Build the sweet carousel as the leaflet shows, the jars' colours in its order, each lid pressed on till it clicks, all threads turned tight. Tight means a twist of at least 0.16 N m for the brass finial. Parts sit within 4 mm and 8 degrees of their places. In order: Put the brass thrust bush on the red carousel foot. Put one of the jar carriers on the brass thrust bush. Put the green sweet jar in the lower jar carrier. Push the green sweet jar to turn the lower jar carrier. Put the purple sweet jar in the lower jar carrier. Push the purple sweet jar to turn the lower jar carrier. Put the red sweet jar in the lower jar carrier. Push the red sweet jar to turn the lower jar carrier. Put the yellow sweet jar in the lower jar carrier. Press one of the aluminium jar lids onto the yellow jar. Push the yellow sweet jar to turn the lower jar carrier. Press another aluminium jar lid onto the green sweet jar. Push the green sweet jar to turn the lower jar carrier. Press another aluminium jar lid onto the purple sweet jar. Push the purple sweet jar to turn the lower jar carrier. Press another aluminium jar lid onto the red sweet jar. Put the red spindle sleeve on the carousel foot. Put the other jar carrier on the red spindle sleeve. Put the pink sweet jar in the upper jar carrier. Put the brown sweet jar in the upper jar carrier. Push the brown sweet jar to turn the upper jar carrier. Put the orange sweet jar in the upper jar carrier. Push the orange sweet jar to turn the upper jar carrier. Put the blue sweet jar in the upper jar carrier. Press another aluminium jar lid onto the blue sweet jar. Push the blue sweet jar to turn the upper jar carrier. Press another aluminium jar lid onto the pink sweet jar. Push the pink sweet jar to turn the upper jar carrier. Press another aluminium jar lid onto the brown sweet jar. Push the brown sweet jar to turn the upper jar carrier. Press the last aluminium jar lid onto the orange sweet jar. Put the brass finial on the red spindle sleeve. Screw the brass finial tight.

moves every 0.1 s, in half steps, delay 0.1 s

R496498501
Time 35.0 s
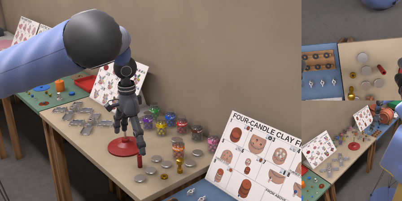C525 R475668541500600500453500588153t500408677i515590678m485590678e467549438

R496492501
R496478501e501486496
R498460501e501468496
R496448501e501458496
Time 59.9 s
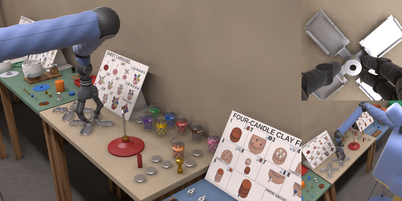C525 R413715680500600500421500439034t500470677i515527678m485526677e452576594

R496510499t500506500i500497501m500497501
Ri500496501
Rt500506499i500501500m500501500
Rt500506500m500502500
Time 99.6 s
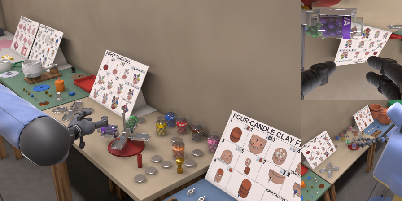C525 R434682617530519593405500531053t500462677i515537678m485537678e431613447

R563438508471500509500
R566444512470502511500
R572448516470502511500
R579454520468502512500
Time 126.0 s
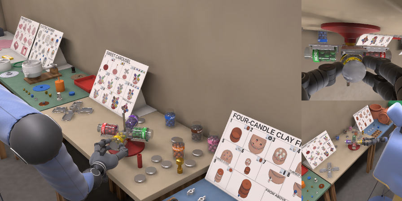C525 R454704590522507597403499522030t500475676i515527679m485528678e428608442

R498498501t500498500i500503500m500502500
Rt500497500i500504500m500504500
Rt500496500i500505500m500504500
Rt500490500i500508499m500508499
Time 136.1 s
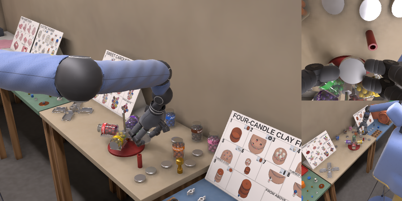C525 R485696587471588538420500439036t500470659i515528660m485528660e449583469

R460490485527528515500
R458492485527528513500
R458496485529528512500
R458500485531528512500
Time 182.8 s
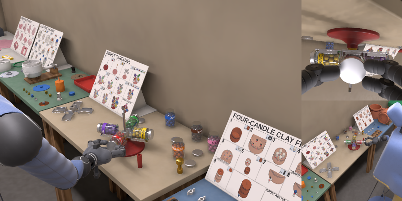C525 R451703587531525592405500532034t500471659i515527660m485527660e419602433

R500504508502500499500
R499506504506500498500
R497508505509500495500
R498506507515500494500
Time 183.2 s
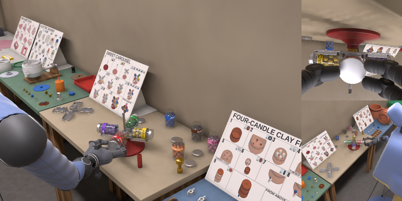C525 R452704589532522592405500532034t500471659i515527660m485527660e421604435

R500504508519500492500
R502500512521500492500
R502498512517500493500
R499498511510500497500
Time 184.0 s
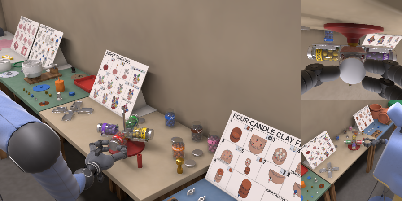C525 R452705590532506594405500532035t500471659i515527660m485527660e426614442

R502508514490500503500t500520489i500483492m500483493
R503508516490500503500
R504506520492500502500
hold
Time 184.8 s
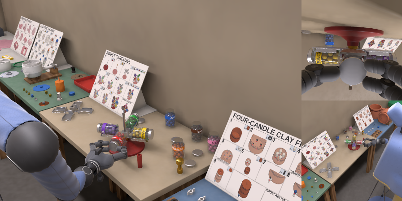C525 R452706591533509594406500533035t500471658i515528661m485528660e425612441

R497492503503498497500t500499500i500501500m500500499
Rt500497500i500502500m500502499
Rt500496500i500504500m500504500
Rt500495501i500505500m500505500
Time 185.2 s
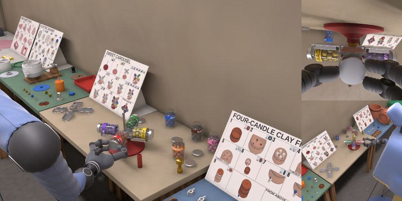C525 R452705591532506594405500532039t500468658i515530661m485530659e426613442

Rt500495502i500507501m500505502
Ri500505501m500504502
hold
R497496505e507500508
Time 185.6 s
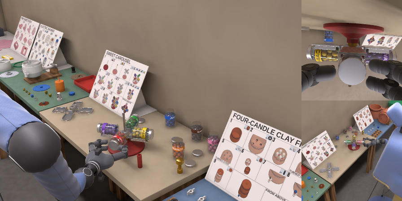C525 R452705591532506594405500532049t500464659i515536662m485534661e426613442

R495496512
R485496521i500499500
R471500523
R459498525
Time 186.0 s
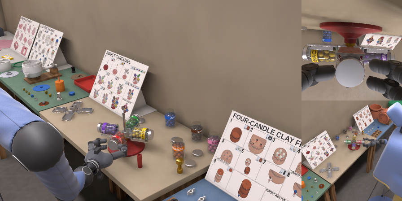C525 R451705594532506594405500532050t500463660i515536662m485535662e427614444

R455498524
R462498520
R475498514t500500501
R486496502500500500500
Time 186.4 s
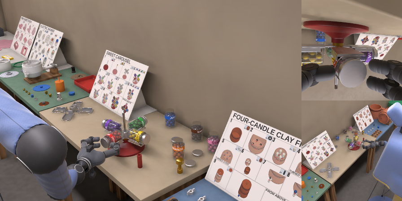C525 R443705598532506594405500532049t500463660i515535662m485535662e428618446

R492494494
R493492490
R493492492
R496494495
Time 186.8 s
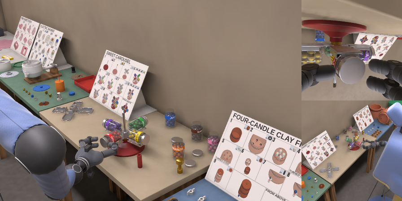C525 R441704597533506594405500533049t500463660i515535662m485535662e428617445

R498498499
hold
hold
Rt500499500i500501500m500501500
Rt500493506i500507506m500507506
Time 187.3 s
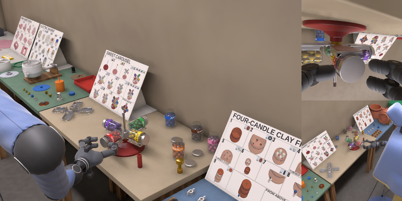C525 R441704597532506594405500532049t500463660i515535662m485535662e427617445

Rt500479515i500524515m500524515
Rt500458517i500536517m500536517
Rt500460510i500540509m500540510
Rt500469501i500526503
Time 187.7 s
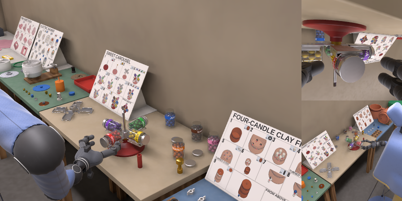C525 R441704597532506594405500532113t500431678i515566679m485566679e427617445

Rt500484497i500515499m500514499
Ri500508498m500509498
Rt500497499i500505499m500506499
Rt500499500
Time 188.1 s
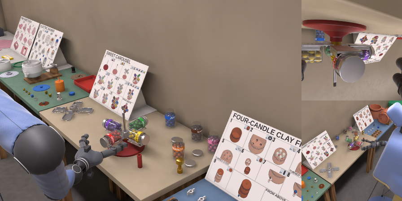C525 R441704597532506594405500532153t500409676i515588678m485588678e427617445

R498496499t500506500i500495500m500495500
R498492492494500502500t500513500i500488500m500488500
R496488487487500504500t500512500i500489500m500488500
R499482477477500507500t500510500i500489500m500489500
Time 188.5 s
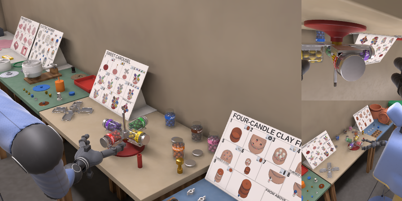C525 R441704595532509594405500533141t500418677i515581679m485581678e427616443

R504476470470498511500t500507500i500489500m500489500
R513470467464498513500t500506500i500489500m500489500
R520470469462498513500t500505500i500489500m500489500
R528472475462498513500t500506500i500489500m500489500
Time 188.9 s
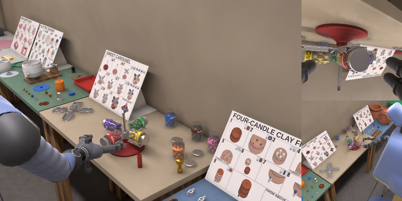C525 R443700589531532590405500532118t500427677i515568678m485568678e418602432

R534474480462498513500t500507500i500489500m500489500
R537474483462498513500t500508500i500489500m500489500
R539476484460498514500t500509500i500489500m500489500
R540476488460498514500t500509500i500489500m500488500
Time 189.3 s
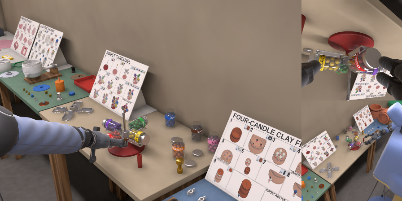C525 R450696585526556579405500532096t500436677i515554678m485554678e410592424

R541478492460498514500t500509500i500488500m500488500
R542480494462498511500t500509500i500488500m500488500
R545482497462498511500t500509500i500488500m500488500
R545484497460500514500t500511500i500487500m500488500
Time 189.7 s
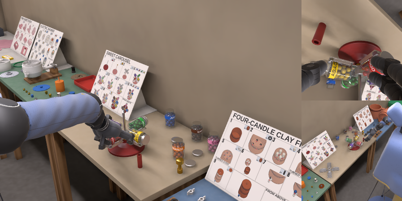C525 R461692581519579559405500530068t500448677i515539679m485538678e418591431

R546488499460500514500t500511500i500487500m500487500e585492581
R544490501460500512500t500512500i500494500m500494500e587484589
R548490500456498513500t500512500i500495500m500495500e592486604
R547494505458498513500t500513500e592484612
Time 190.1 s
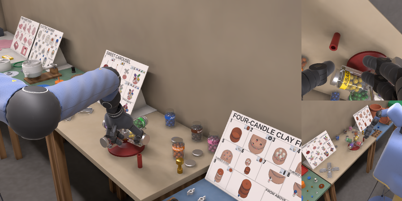C525 R469691580512591539405500530045t500461677i515528679m485528678e429591442

R538510503460500512500t500503499i500495499m500496499
R537514504460500512500t500511496i500490497m500490497
R529520506462500511500t500504499i500498499m500498499e571484619
R517522508469498507500t500512497i500494498m500494498e555480600
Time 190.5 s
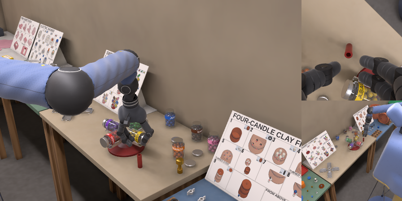C525 R478694579503599513404499529026t500472675i515521677m485521677e445587463

R506516507478498504500t500499502i500505502m500505502e536480573
R501508502488500502500
hold
R496498501m500502500
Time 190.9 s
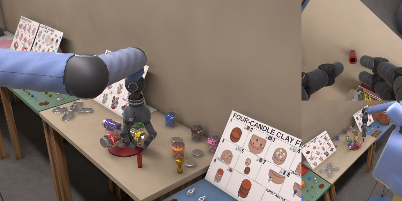C525 R480697579500600500404500529028t500474676i515524678m485524678e453584478

Ri500501500
hold
hold
R498514501
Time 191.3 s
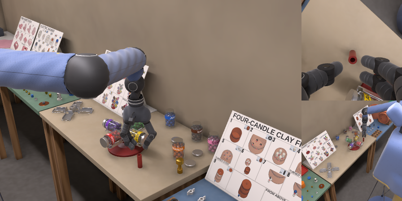C525 R480697580500600500404500529030t500473677i515525678m485525678e453584479

R498532501e504490513
R498544501e506492513
R500542500500500500500
R498542499
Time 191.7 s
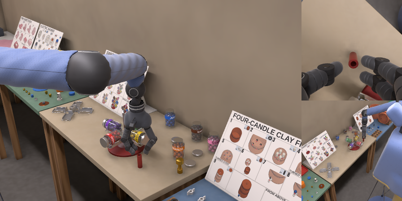C525 R480705580500600500404500529030t500473677i515525678m485525678e454582481

R498536499
R496524501
R496516501
hold
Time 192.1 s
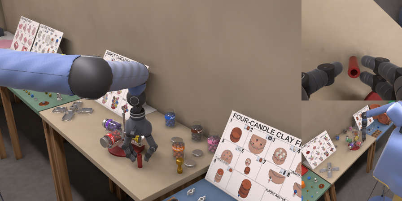C525 R480712580499600500404500529030t500473677i515525678m485525678e455586483

hold
Rt500504500i500495500m500496500
Rt500505500i500494500m500495500
R498498501t500505500i500494500
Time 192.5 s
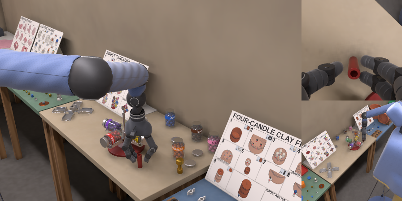C525 R480713580500600500404500529024t500476677i515522679m485523678e455587483

Rt500505500i500494499m500495500
Rt500505500i500494499m500495500
Rt500505500i500494500m500495500
Rt500505500i500495500m500495500
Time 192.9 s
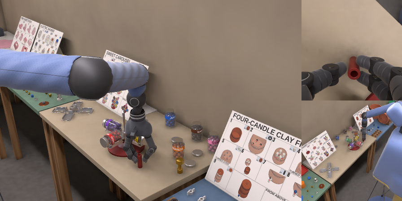C525 R480713580500600500404500529013t500481677i515516678m485518678e455587483

Rt500505500i500495500m500495500
Rt500501499i500499499m500499499
Rt500504498i500497498m500497498
Rt500507497i500495498m500495498
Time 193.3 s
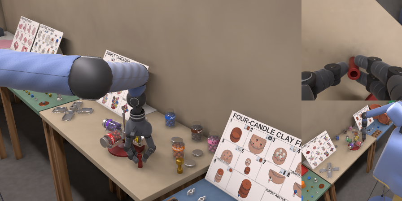C525 R480713580500600500404500529009t500483677i515513678m485516678e455587483

hold
R496496501
Ri500495498
Rm500495498
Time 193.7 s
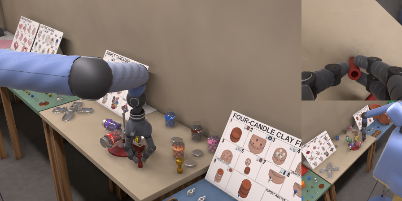C525 R480713580500600500404500529007t500484676i515513678m485515678e455587483

hold
hold
hold
R496486501
R495472504
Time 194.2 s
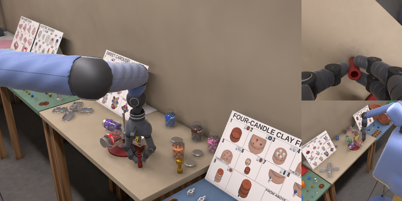C525 R480713580500600500404500529007t500484676i515513678m485515678e455587483

R492448515500496500500
R486426531500490500500
R479412548500486500500e510460526
R476408559500484500500
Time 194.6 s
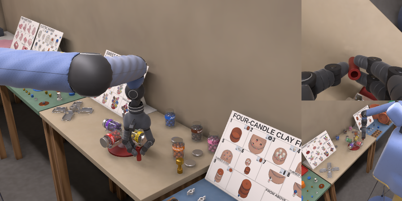C525 R479703583500600500403500526007t500484676i515513678m485515678e455583483

R474410566498484501500
R472412567498484501500
R471410569498484501500e513458552
R471414569500486500500e511456559
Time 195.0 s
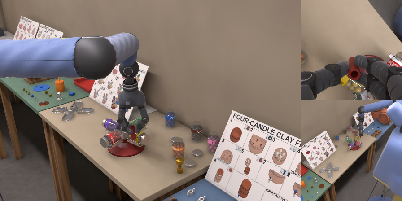C525 R474685596500600500401500514007t500484676i515513678m485515678e458574492

R471416569500486500500e510458562
R469418570501484502500e507444565
R469422572499484502500e500414571
R471424571500486500500e490390572
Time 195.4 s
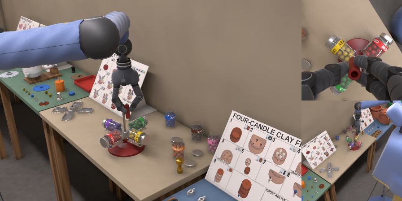C525 R467666612500600500400500502007t500484676i515513678m485515678e460558509

R474442560500488500500e485402563
R481462541500492500500e486432544
R489482520e492468523
hold
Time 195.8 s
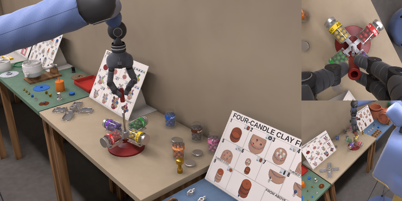C525 R462656623500600499400500494007t500484676i515513678m485515678e457543518

hold
hold
hold
R495496504500498500500
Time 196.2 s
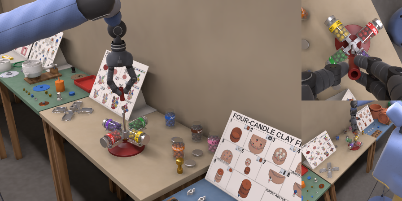C525 R463655623500600500400500494007t500484676i515513678m485515678e457541519

R496500501
R499512496501500502500e499500498
R500526492e498494501
R501538489501500502500e501502502
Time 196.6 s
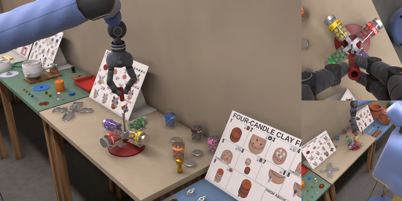C525 R462657623499600500400499494007t500484676i515513678m485515678e457541519

R499540490501500502500e505516496
R498532492501500502500e507522494
R496520495e505516496
R496510499
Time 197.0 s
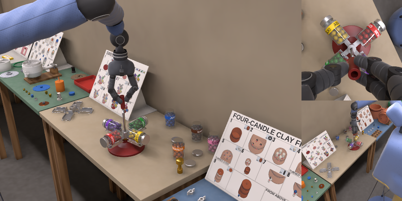C525 R463665621498600500400498494007t500484676i515513678m485515678e457542519

R496502501
hold
hold
R498500501
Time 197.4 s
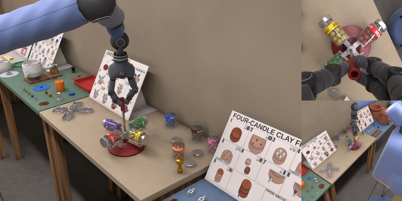C525 R463667621497600500400497494007t500484676i515513678m485515678e457543519

R498504501
R496510501
R496512501
R496510501
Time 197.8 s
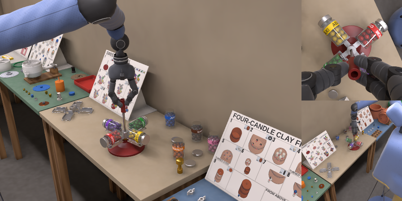C525 R463669621497600500400497494007t500484676i515513678m485515678e458544519

R498506501
hold
hold
hold
R496508499
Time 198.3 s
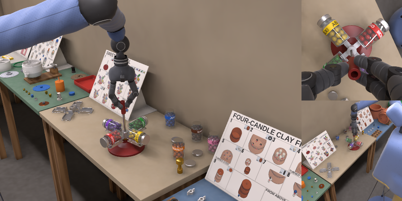C525 R463670621497600500400497494007t500484676i515513678m485515678e458545520

R496520499
R496536501
R498548501
R498558501e510532512
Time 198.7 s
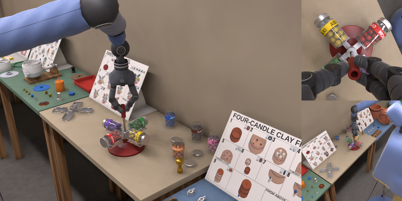C525 R463676621497600500400497494007t500484676i515513678m485515678e459548521

R496558501
R496552499
R496542499
R498526499
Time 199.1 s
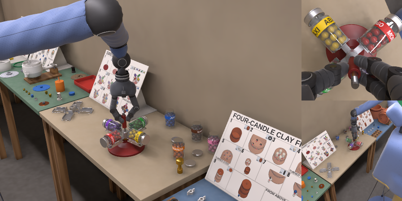C525 R463689621497600499400497494007t500484676i515513678m485515678e461554523

R498514501t500504498i500497499m500496499
Rt500501500i500499500m500499500
R496498501500500500500t500499500i500501500m500501500
Rt500498500i500502500m500502500
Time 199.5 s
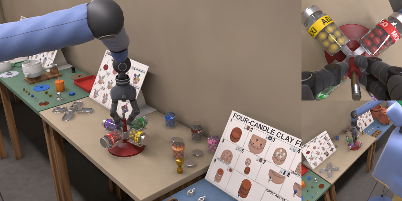C525 R463692621497600500400497494008t500484677i515513678m485515678e462557524

Rt500497500i500503500m500503500
Rt500496500i500505500m500504500
Rt500491500i500511500m500508500
hold
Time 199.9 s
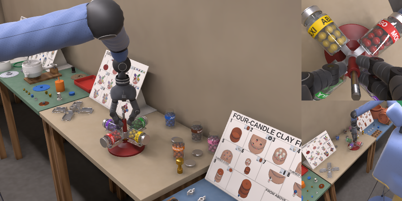C525 R463692621497600500400497494016t500480677i515517678m485519678e462557524

Rm500505500
hold
hold
hold
R498478501
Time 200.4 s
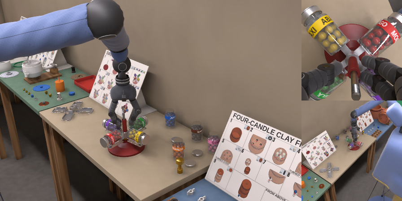C525 R463692621497600500400497494030t500473677i515526678m485525678e462557524

R496456501
R496424501e490462486
R492406502t500497500i500503500m500503500e486448488
R475402516500498500500e485448500
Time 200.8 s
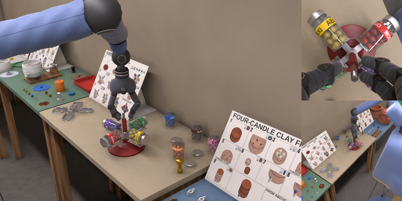C525 R462678621498600500400498494031t500472677i515526678m485526678e460549521

R457414530498494501500m500503500
R436434544498490501500
R422450554498488501500
R414460561500488500500e494472562
